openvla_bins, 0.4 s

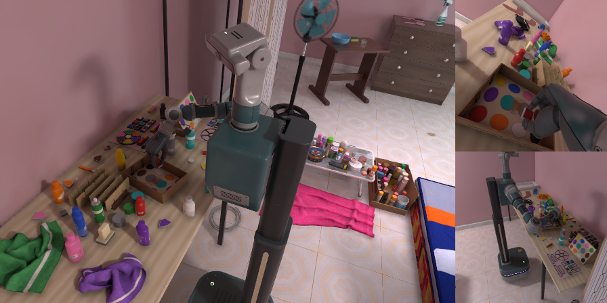R -294 51 1385, -8 79 61, -64 42 -64, 10, tips 15 29 125, 15 63 126, 7 44 64, -10 41 58, -22 41 52. Base. Camera 988, 9 -79 -61

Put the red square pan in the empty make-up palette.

112 65 165 122 190 175 0 128 128 128 128 128 128 128 128 128 128 128 128 128 128 128 128 128 128
